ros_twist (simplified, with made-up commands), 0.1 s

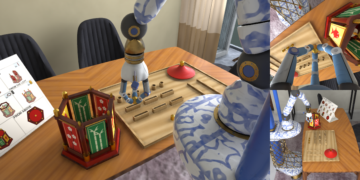R 340 188 930, 2 0 -100, 87 50 1, 12, tips 0 -13 146, 13 8 146, -12 7 146. Base. Camera -162 483 1366, 71 -42 -57, -52 -86 -1

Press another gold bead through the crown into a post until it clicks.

twist: {linear: {x: -0.012, y: 0.211, z: 0.103}, angular: {x: 0.00, y: 0.00, z: 0.00}}
gripper: {position: 0.000}
thumb: {thumb_x: 0.000, thumb_y: 0.000, thumb_z: 0.000}
index: {index_x: 0.000, index_y: 0.000, index_z: 0.000}
middle: {middle_x: 0.000, middle_y: 0.000, middle_z: 0.000}
cmd_vel: {linear: {x: 0.000, y: 0.000}, angular: {z: 0.00}}
